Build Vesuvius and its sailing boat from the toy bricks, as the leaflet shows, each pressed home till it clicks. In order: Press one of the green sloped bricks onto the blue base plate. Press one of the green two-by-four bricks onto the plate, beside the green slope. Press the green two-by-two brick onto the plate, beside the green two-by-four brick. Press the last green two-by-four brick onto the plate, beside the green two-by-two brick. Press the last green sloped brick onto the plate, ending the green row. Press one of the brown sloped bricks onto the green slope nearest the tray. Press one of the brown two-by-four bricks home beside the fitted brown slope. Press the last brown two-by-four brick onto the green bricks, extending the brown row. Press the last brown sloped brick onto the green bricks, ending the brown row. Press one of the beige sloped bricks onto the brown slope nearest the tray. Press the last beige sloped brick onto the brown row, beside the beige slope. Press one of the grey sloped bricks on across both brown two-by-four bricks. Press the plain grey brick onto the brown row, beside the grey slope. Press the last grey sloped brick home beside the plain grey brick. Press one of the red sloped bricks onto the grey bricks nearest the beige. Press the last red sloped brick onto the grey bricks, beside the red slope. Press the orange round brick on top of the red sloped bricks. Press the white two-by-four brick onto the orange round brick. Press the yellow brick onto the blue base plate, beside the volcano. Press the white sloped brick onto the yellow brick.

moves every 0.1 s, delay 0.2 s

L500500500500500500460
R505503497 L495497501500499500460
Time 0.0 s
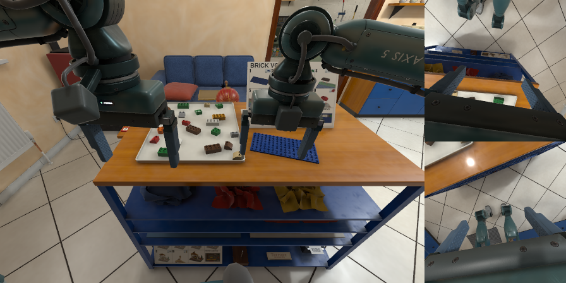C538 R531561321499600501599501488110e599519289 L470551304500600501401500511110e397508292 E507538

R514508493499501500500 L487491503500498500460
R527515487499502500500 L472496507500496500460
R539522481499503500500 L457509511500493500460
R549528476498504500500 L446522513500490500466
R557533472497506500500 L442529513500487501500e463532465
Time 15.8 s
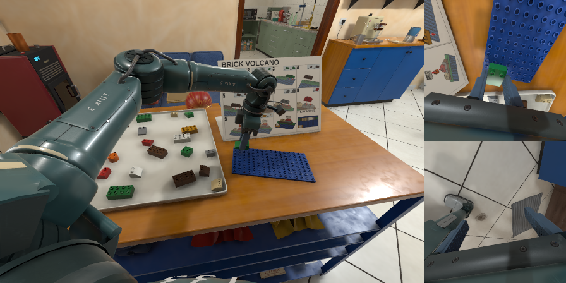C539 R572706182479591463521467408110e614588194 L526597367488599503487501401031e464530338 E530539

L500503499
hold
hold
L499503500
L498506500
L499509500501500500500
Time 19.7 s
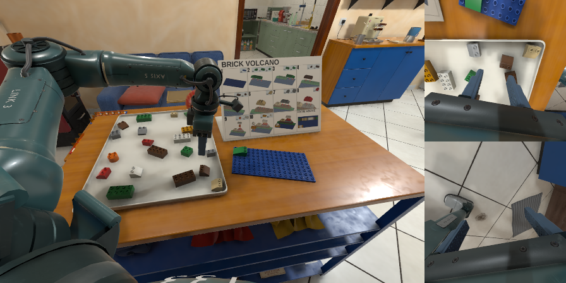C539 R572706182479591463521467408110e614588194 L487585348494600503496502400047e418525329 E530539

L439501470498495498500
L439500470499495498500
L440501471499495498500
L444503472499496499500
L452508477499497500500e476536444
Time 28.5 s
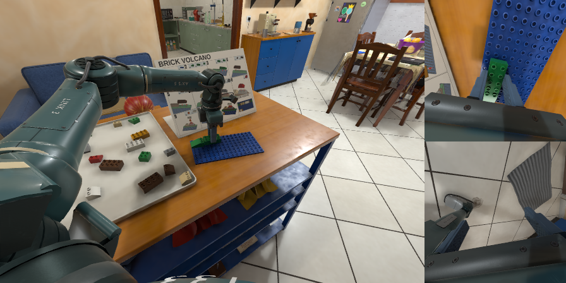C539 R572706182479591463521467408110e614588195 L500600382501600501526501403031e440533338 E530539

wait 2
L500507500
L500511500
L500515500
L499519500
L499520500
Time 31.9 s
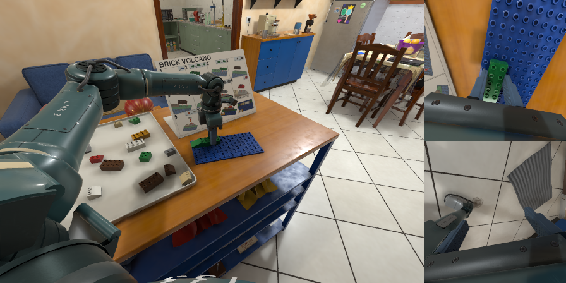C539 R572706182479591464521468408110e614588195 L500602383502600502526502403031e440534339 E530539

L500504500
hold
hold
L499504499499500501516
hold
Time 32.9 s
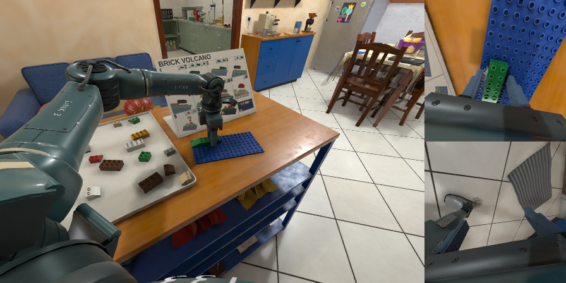C539 R572706182479591463521467408110e614588194 L500603382501600501526501403047e440534338 E530539

L492467497500494500500e488483495
L482462494500488500500e480481493
L468467489500480500500e467485489
L458479485499474500500e458492485
L452490483499470500500
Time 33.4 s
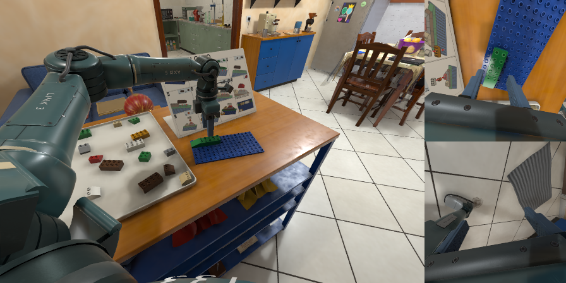C539 R572706182479591463521467408110e614588195 L493587379501600502541501409047e431527335 E530539

L452496483499468500500
L453499483499467500500
L454500483499467501500
L453500483499468501500
L453501483499469501500
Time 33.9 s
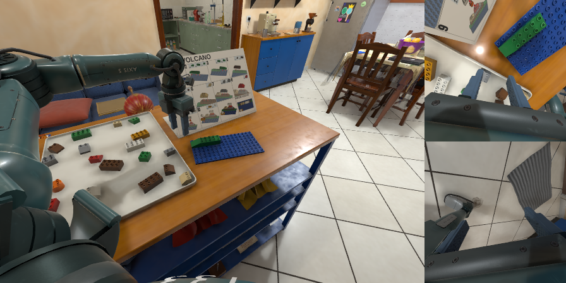C539 R572706182479591463521467408110e614588194 L471585371501600501581500441047e412528326 E530539

L455503484499472501500
L459506485500477501500
L467510488500483500500
L474513490499488500500
L484514494499494501500
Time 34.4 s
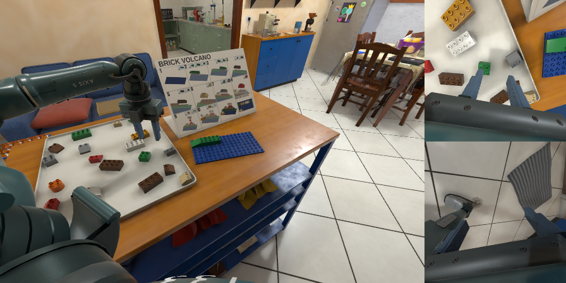C539 R572706182479591463521467408110e614588194 L446587362501600501599499489047e392537309 E530539

L492513497
L498508499
L499503500500500500500
hold
hold
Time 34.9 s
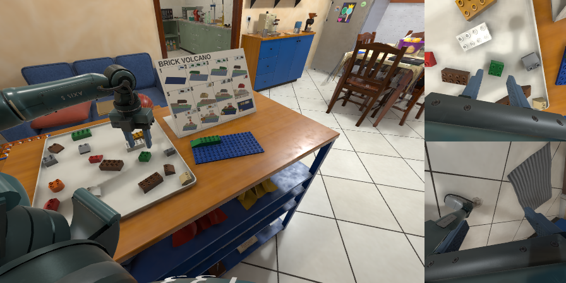C539 R572706182479591463521467408110e614588194 L442592361500600500600500495047e390540306 E530539

L501508500
L502515499
L501520499
L501520499
L500518500
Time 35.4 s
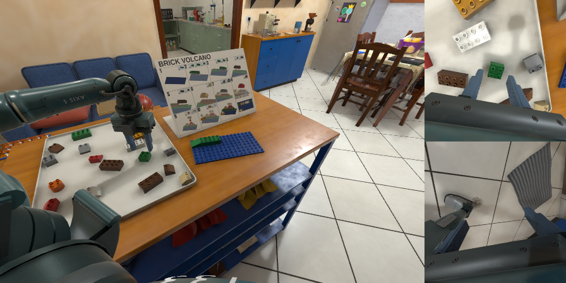C539 R572706182479591463521467408110e614588194 L442597361500600500600500495047e390540306 E530539

L500512500
L500506500
hold
hold
L500500500500500500493
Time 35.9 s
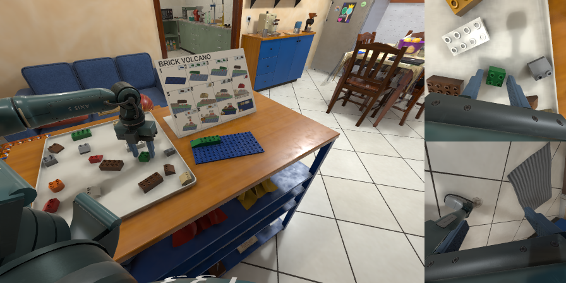C539 R572706182479591463521467408110e614588194 L442603361500600500600500495047e390540307 E530539

hold
hold
L500500500500500500493
hold
L500500500500500500493
hold
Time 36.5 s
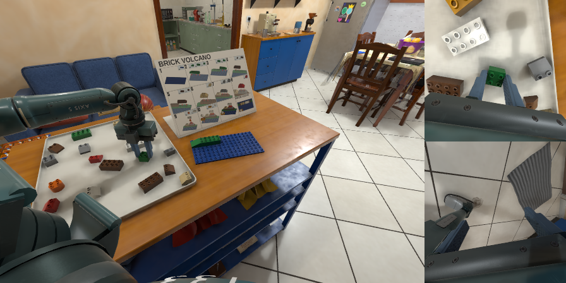C539 R572706182479591463521467408110e614588194 L442603361500600500600500495033e390540307 E530539

hold
L500498500
L500489500500500500493
L502478501500501500500
L514469505500506500500
L529467510500513500500
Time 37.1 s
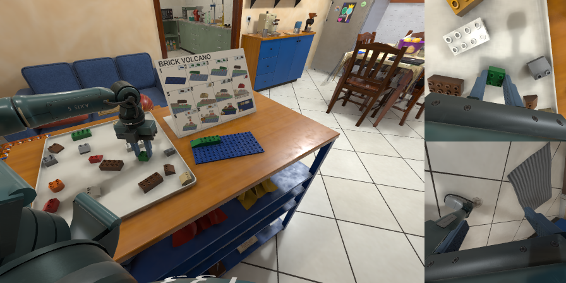C539 R572706182479591463521467408110e614588194 L442600360500600500600500495031e390540306 E530539

L544475516500521500500e529476531
L552487519500526499500e536476535
L554494520501529499500e541479534
L555500519501531499500
L554501519501532499500
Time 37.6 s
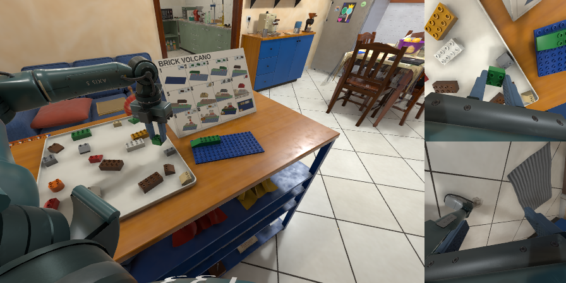C539 R572706182479591463521467408110e614588194 L458588367500600500595500468031e401532318 E530539

L554501519501533499500
L554501519501532499500
L554501519501531500500
L552503518501527500500
L548506517501523499500
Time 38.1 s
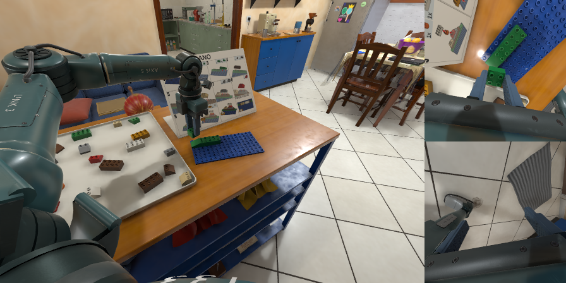C539 R572706182479591463521467408110e614588194 L490588377501600501557500418031e431527335 E530539

L540510515501517499500
L530514511501512500500
L518515507501506500500
L508514503500502500500
L502508502
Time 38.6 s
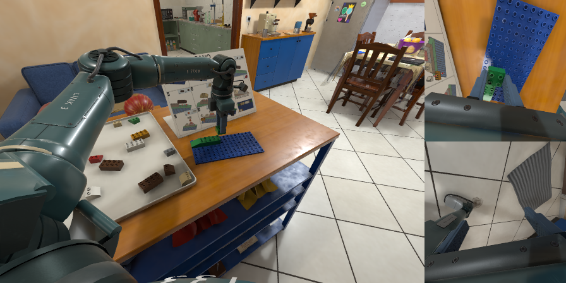C539 R572706182479591463521467408110e614588194 L510591384501600501528501404031e450530338 E530539

L500503500
hold
hold
hold
hold
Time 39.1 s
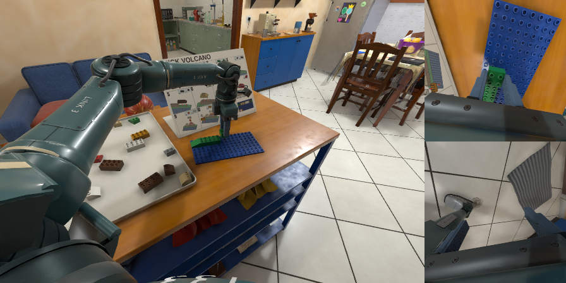C539 R572706182479591463521467408110e614588194 L512595385501600501526501403031e452532339 E530539

L501502501
L502504501
L501508500
L500510500
L498510500
L498509500
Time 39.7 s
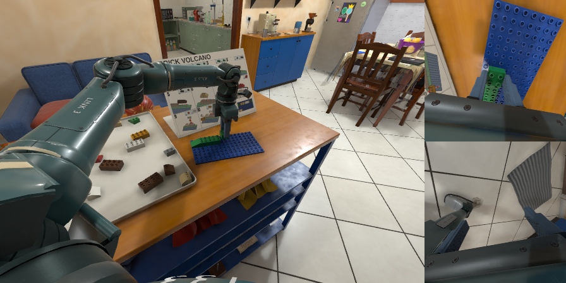C539 R572706182479591463521467408110e614588195 L512598385501600501526501404031e453533339 E530539

L499508499
L499506499
L499503500
hold
L499503500500500500500
hold
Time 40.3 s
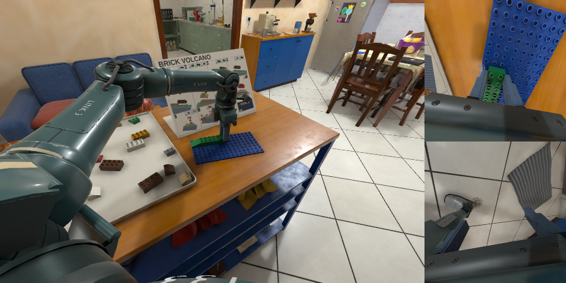C539 R572706182479591463521467408110e614588195 L512601385501600502526501404031e453535339 E530539

hold
L499506500
L500510500
L500513500e502503500
L499516500e501503500
L499516500
hold
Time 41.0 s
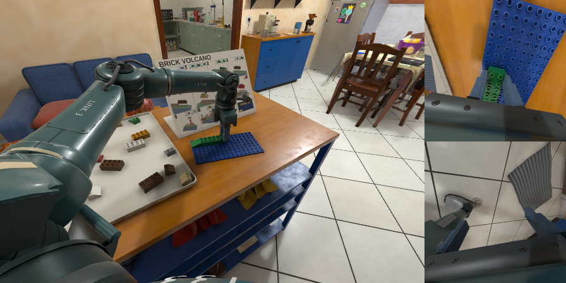C539 R572706182479591464521468408110e614588195 L512601386502600502526502404031e453534340 E530539

L499512500
L499508500
L499506500
L499504500
L499503500
hold
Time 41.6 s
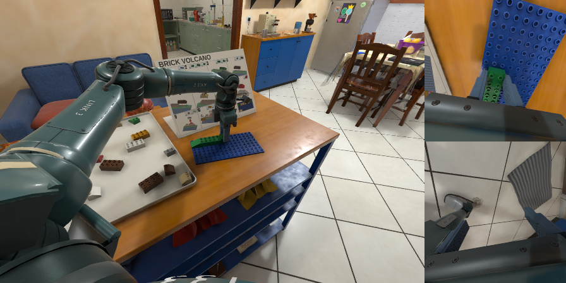C539 R572706182479591463521467408110e614588195 L512602386501600502526502403031e453534339 E530539

hold
L499502500
L499500500
L499499500
L500498500
L500498500
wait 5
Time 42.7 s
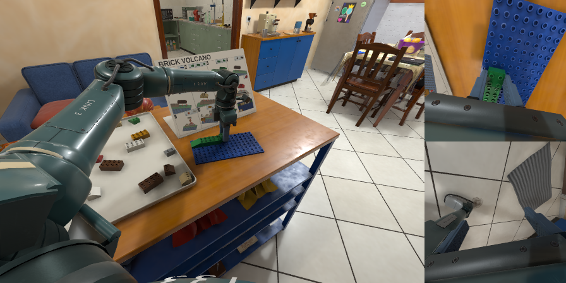C539 R572706182479591463521467408110e614588195 L512601385501600502526501403031e453534339 E530539

L500501500
L500503500
L500507499
L500511499
L500514500
L500517500
hold
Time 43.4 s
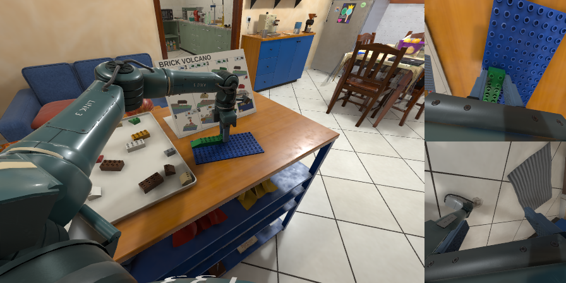C539 R572706182479591464521468408110e614588195 L512602386502600502526502404031e453535340 E530539

hold
L500512499
L500509499
L500506499
L500504499
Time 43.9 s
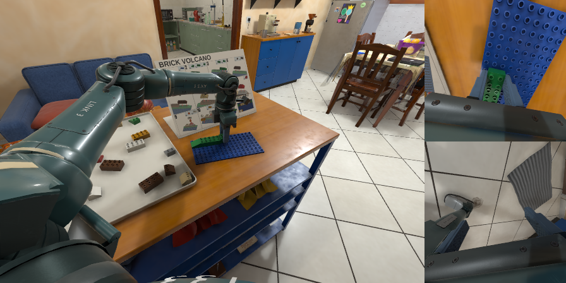C539 R572706182479591463521467408110e614588195 L512602386502600502526501404031e453535340 E530539

hold
hold
L500502499
L500500499
L500499500
L500497500
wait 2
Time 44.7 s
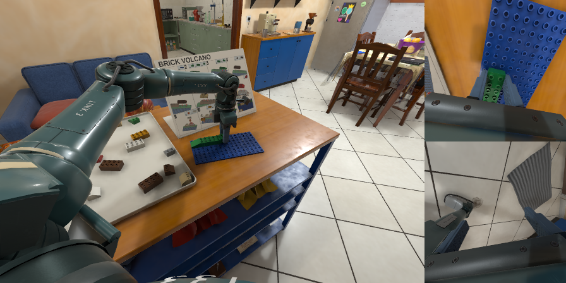C539 R572706182479591463521467408110e614588195 L512602385501600502526501403031e453534339 E530539

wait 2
L500501499
L501502499
L501504500
L500507500
L499511500
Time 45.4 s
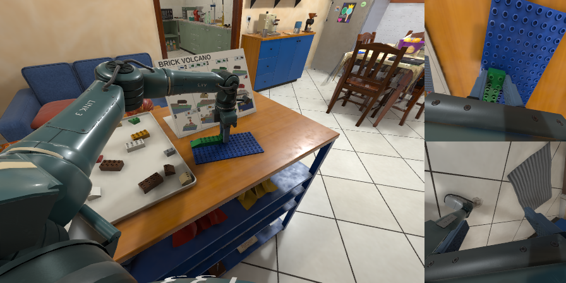C539 R572706182479591463521467408110e614588195 L512602385501600502526501404031e453535339 E530539

L499514500
L499517500499500500500
L499518500
L499517500
L499514500
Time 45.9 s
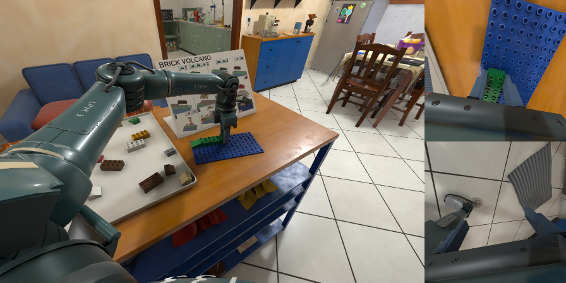C539 R572706182479591464521468408110e614588195 L513603386502600502526502404031e453535340 E530539

L499511500
L499508500
L499505500
hold
hold
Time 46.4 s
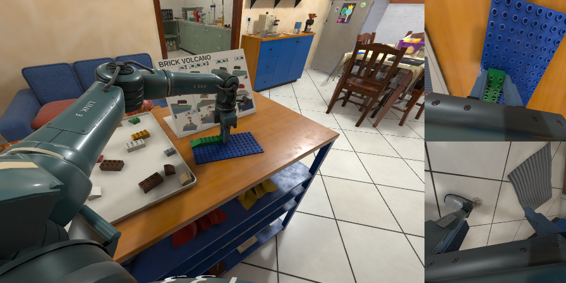C539 R572706182479591463521467408110e614588195 L512603385502600502526502404031e452535339 E530539

L499502500
L499500500
L499499500
L500498500
hold
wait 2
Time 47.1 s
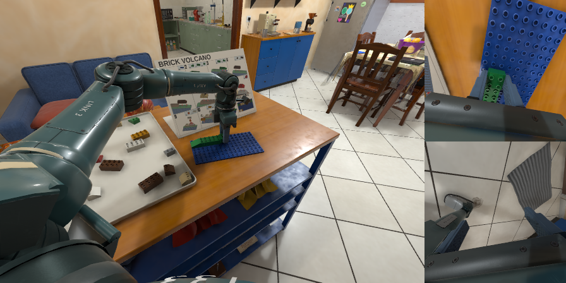C539 R572706182479591463521467408110e614588195 L512602385502600502526501404031e452535339 E530539

L498499501
L496499502
L498499501
L501501500
L502502500
L501504500
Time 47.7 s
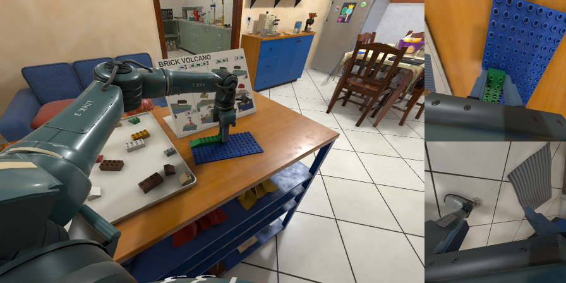C539 R572706182479591463521467408110e614588195 L512602385502600502526501404031e452535339 E530539

L500504500
L500504499
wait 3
L500501500
L500498500
L499498499
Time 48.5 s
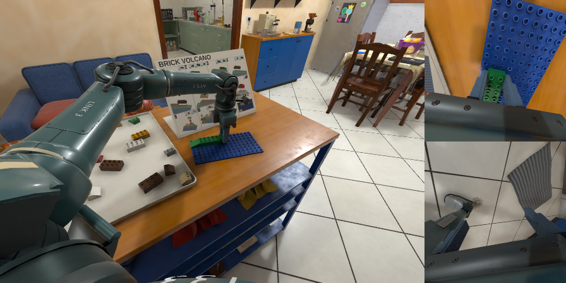C539 R572706182479591463521467408110e614588195 L512603385502600502526501404031e452535339 E530539

L498498499
L498501499
L500502500
L500504500
L500504500
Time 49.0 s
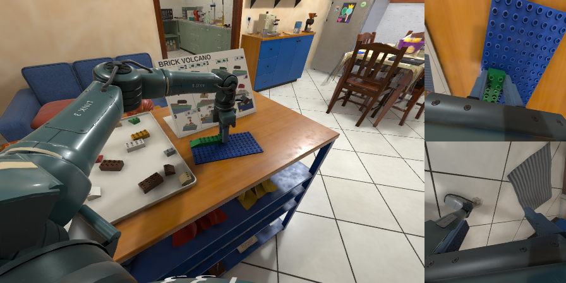C539 R572706182479591463521467408110e614588195 L511602385502600502526501404031e452535339 E530539

hold
hold
hold
L500501500500500501510
L500499500500500500508
L500494500500500500500
